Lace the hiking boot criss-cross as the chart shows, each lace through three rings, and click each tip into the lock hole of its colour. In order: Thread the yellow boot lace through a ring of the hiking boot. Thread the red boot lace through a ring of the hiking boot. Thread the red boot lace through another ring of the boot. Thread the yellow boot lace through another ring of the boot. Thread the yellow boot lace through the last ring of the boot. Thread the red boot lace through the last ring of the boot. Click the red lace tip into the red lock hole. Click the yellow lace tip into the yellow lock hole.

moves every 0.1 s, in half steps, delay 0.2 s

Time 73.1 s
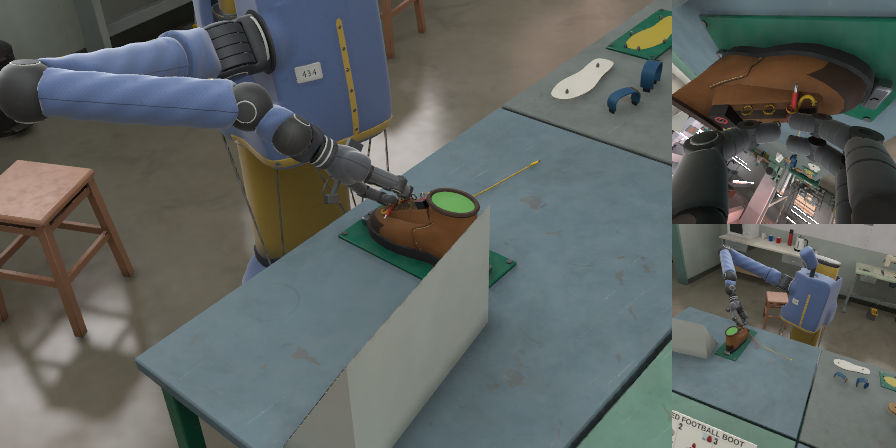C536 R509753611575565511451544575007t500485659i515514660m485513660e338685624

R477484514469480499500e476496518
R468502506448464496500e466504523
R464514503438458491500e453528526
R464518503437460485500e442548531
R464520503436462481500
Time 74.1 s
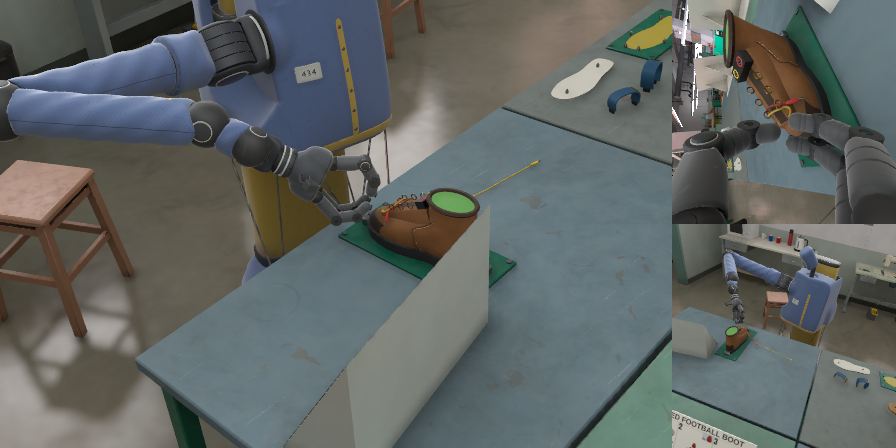C536 R494757612586552499449584481007t500485659i515514660m485513660e316701636

hold
hold
R500498502
hold
R500498502
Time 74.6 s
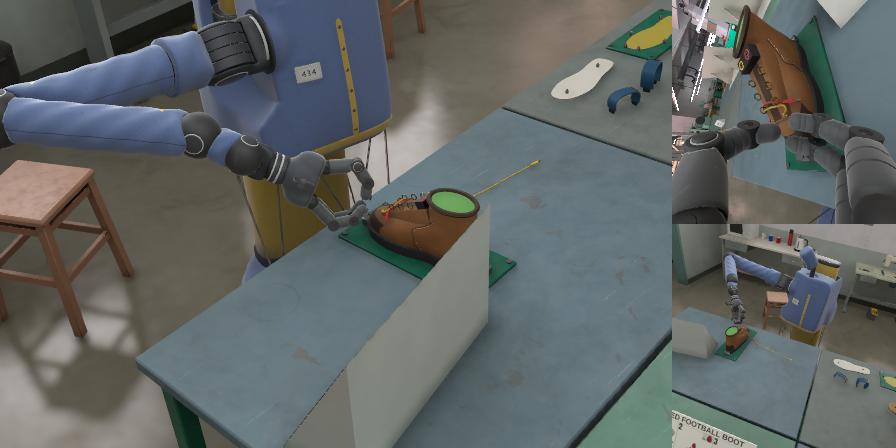C536 R492758612588548497453583469007t500485659i515514660m485513660e312707640

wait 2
R509502485529498509500e526472479
R517506467561496520500e559442455
R523506457572496524500e577440444
R521508460570496524500
R519506469563496522500
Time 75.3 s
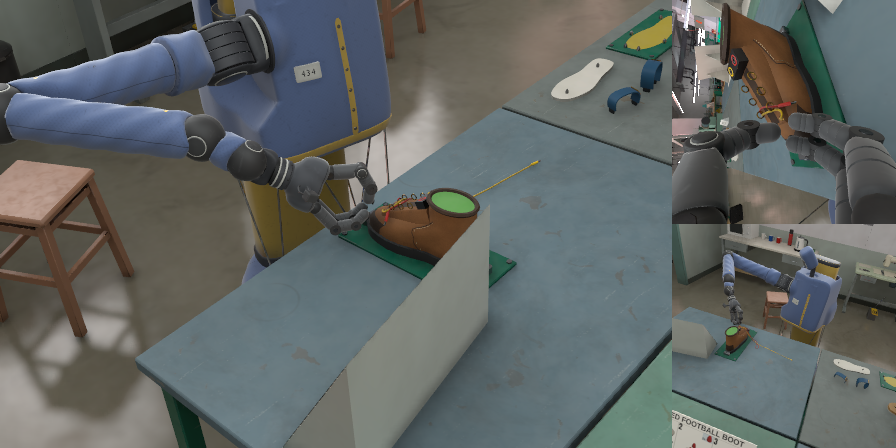C536 R494759609584553510448584487007t500485659i515514660m485513660e318700635

R519508477554498520500
R518508489531498511500
R517508502
R516508508
R515508511
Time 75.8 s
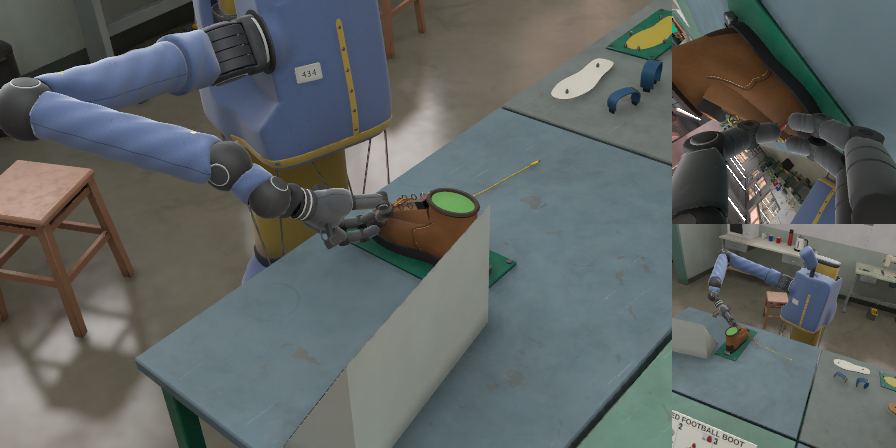C536 R499762601573555541433569527007t500485659i515514660m485513660e337694622

R510504506
hold
hold
R501498504
hold
hold
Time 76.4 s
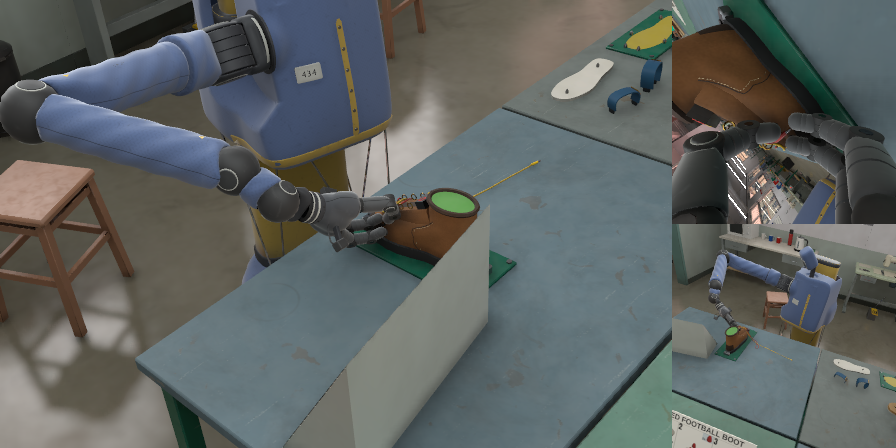C536 R501764603573555541433570526007t500485659i515514660m485513660e339694621

Rm500501500
R505500505
R505500505500502502500
R500496502500500500500
Rm500501502
R500498502500500500500
hold
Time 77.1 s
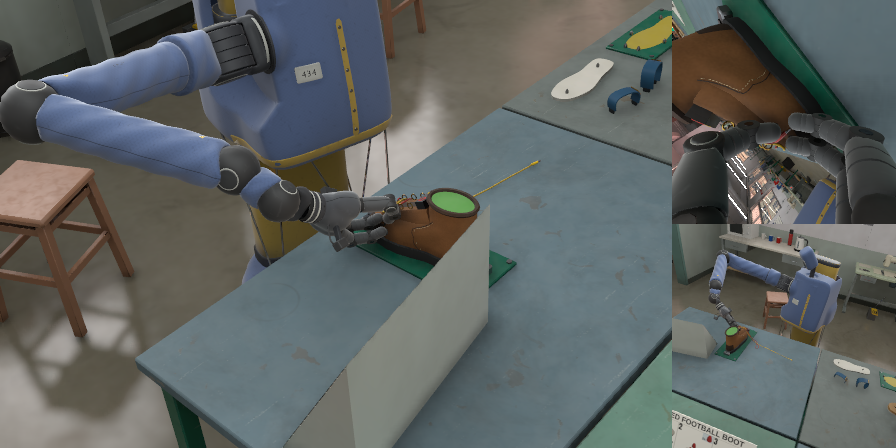C536 R501764603573555541433569527007t500485659i515514660m485513660e339694621

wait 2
Rt500503500i500497500m500498501
Rt500505500i500495500m500495501
Ri500494499m500495500
Rt500505500i500495500m500495500
Rt500501499i500498499m500499499
Rt500502498i500498499m500498499
hold
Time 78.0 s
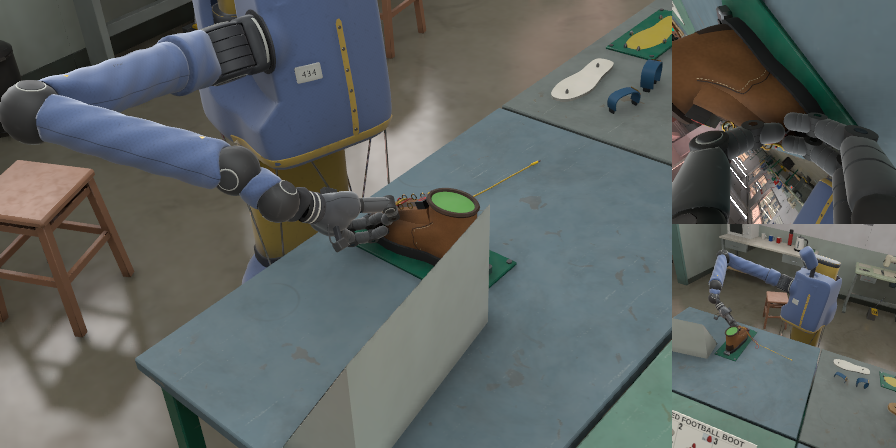C536 R501764603573555541433569527000t500490659i515509660m485508660e339694621

R498498500t500502499i500498499m500498499
R495500497
R492502494
R492502494
R495500497t500502499
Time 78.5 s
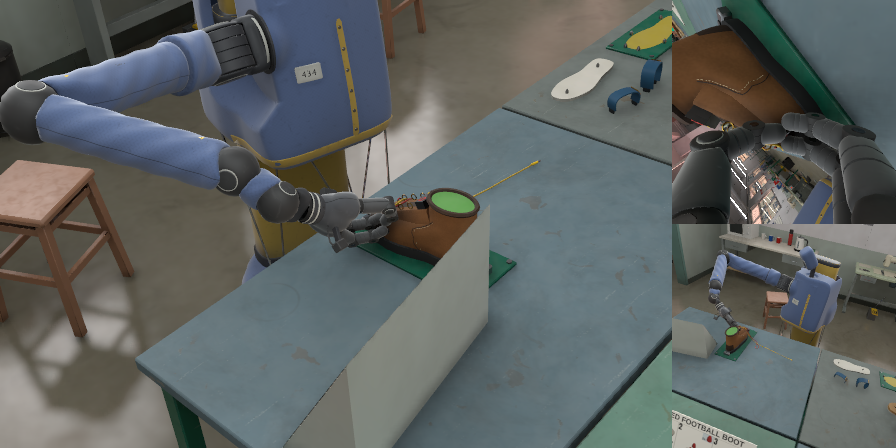C536 R501765602573555541433569527000t500491658i515506659m485508660e338695621

hold
hold
hold
R490494486495498503500
R478492468490496509500e506490499
